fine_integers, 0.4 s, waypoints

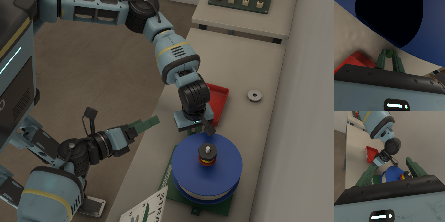R 453 80 234, 53 82 -22, 63 -21 74, 88. L 545 214 17, 0 0 -100, -81 -59 0, 19. Base. Camera 717 -393 1020, -23 54 -81, 95 32 -5
45270,8015,23442,-14325,-19181,-19112,8800,54506,21426,1685,27968,-14287,-75,1874,0,0,0

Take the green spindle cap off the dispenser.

45304,8040,23445,-14319,-19177,-19110,8800,54504,21430,1510,27957,-14215,-121,4174,9,17,-1
